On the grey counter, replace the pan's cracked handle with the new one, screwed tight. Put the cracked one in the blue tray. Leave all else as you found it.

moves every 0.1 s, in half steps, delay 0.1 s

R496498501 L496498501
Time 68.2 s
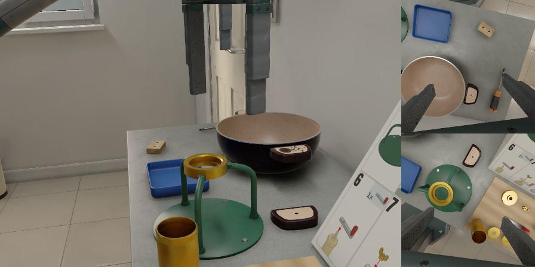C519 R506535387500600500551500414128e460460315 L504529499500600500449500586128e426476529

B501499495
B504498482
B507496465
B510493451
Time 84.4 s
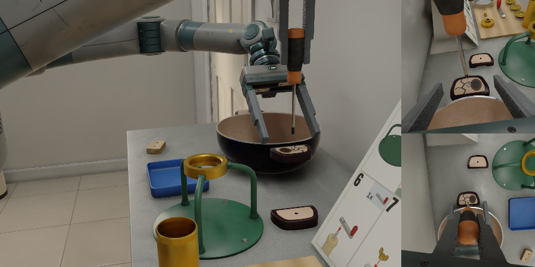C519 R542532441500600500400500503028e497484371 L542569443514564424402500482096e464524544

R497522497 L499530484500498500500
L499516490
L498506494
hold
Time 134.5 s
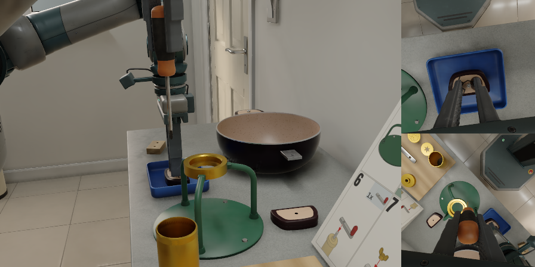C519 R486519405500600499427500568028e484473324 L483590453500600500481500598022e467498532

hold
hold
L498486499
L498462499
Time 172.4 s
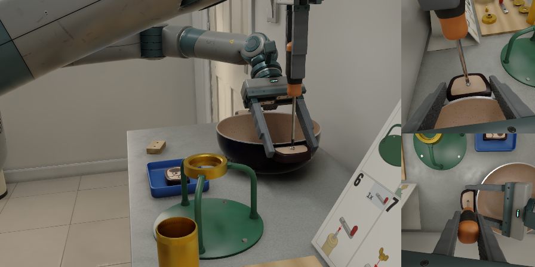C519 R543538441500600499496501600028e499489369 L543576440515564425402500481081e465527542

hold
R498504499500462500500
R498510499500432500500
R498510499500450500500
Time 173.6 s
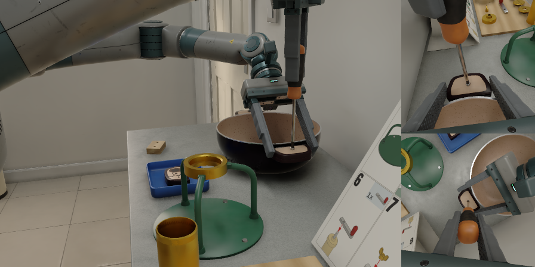C519 R543539441500600499548501588028e498485369 L543576440515564425402500481081e465527542

R498502499502638499500
R498502499502640499500e492484509
R498502499500640500500
R496502499500640500500e491482511
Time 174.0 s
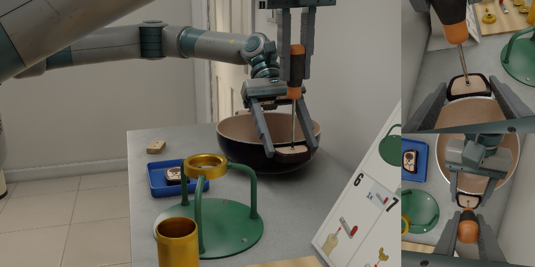C519 R542539441500600499598500522028e496482369 L543576440515564425402500481081e465527542

R496502499500638500500
R496502499500640500500e489480512
R496502499502642499500
R498502501502644499500e486478517
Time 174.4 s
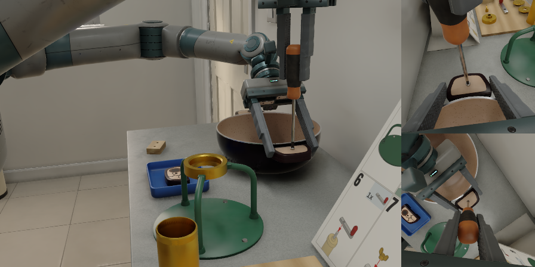C519 R542539441500600499573499432028e494477370 L543576440515564425402500481081e465527542

R498502501500646500500
R498502501500646500500
R498502501500646500500e485480519
R498502501502644499500
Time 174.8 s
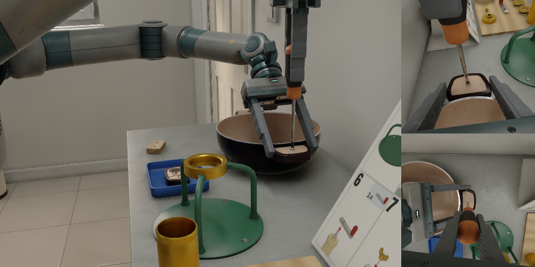C519 R542539441500600499493499400028e492473372 L543576440515564425402500481081e465527542

R498502499502646499500e482476522
R498502501499646498500
R498502501499646498500
R498498501500610500500
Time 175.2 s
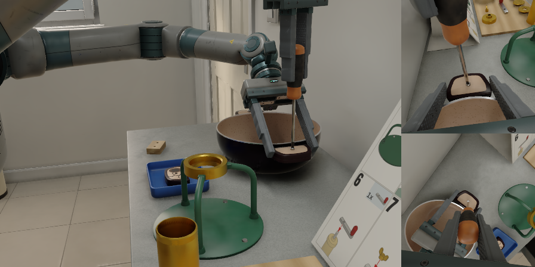C519 R542539441500600499417500444028e488468375 L543576440515564425402500481081e465527542

R498492499502538499500e511514497
R498486499502460499500
R497486497502402501500
R497492497501372502500
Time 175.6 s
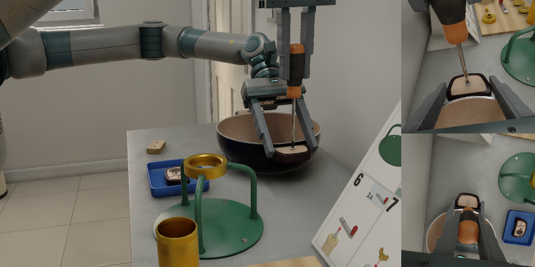C519 R543538441500600499403500475028e488467375 L543576440514564425402500481081e465527542

R497498497500360500500e525536492
R498500499500356500500
R495498497500356500500e520530496
R497498497498360501500
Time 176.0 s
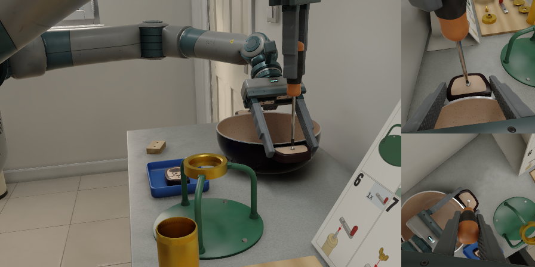C519 R542538441500600500453500412028e492473372 L543576440514564425402500481081e465527542

R497496497498368501500e513526502
R498498499498374501500e510520505
R498498499500372500500e507516504
R497498497501368502500
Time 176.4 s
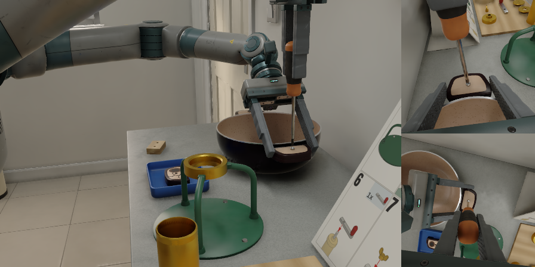C519 R542538441500600499534499406028e494477371 L543576440515564425402500481081e465527542

R499498496501364502500e513526502
R499498496500364500500
R499498498500362500500
R498498499500362500500e512528505
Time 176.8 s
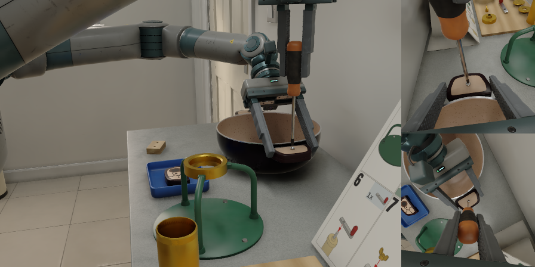C519 R543537441500600500592500461028e496480370 L543576440514564425402500481081e465527542

R499498498500362500500
R498498499500362500500e508522506
R498498499500362500500
R498498499500362500500e509522508
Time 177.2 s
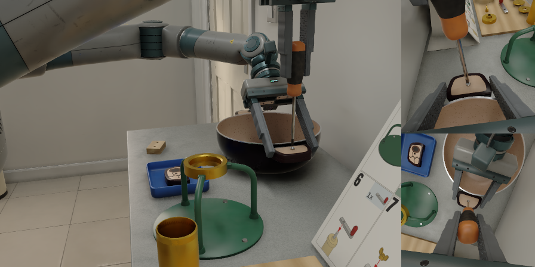C519 R543538441500600500590500544028e498484369 L543576440515564425402500481081e465527542

R498498501500362500500
R498498501500362500500e507518508
R498498499500384500500
R498498499500428500500
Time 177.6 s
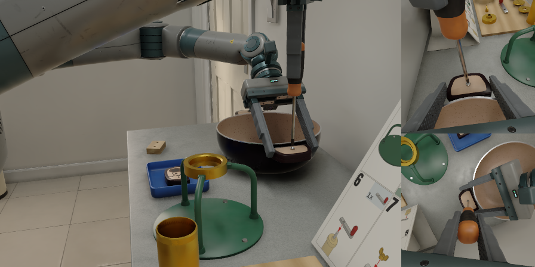C519 R543537441500600500536500593028e499488370 L543576440515564425402500481081e465527542

hold
hold
hold
hold
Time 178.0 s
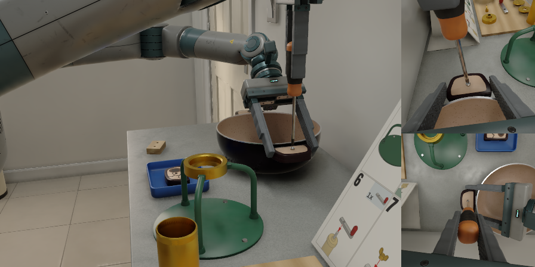C519 R543538441500600499494501600028e499488370 L543576440515564425402500481081e465527542

R498504499500462500500
R498510499500432500500e506516505
R497512497500450500500
R497506497500500500500
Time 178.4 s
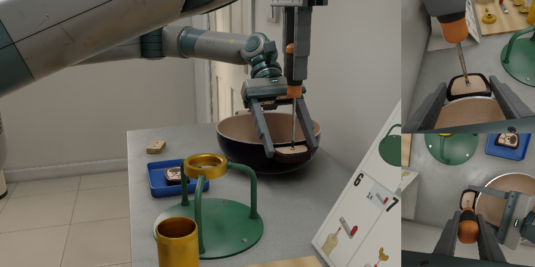C519 R543539441500600499470501595028e500490370 L543576440515564425402500481081e465527542

R498504499500562500500e492488502
R498504499500604500500
R498500499500628500500
R498502499500638500500e494486506
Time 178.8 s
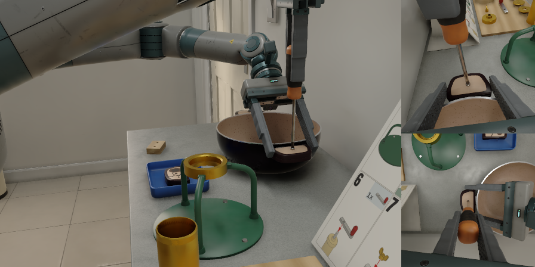C519 R543539441500600499507501600028e499488369 L543576440515564425402500481081e465527542

R497502497500640500500
R496502499500640500500e492482507
R496502499499640498500
R496502499500640500500e492484509
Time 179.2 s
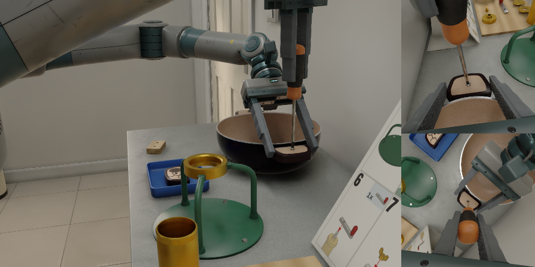C519 R543539441500600500573500568028e498484369 L543576440515564425402500481081e465527542

R496502499500640500500
R496502499500640500500e491484511
R496502499500638500500
R496502499502638499500e491482511
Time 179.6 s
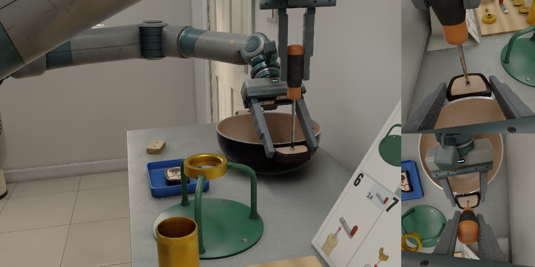C519 R542539441501600499598499479028e496480369 L543576440515564425402500481081e465527542

R498502499502640499500
R498502499502642499500e488480514
R498502501500644500500
R498502501500646500500e485478519
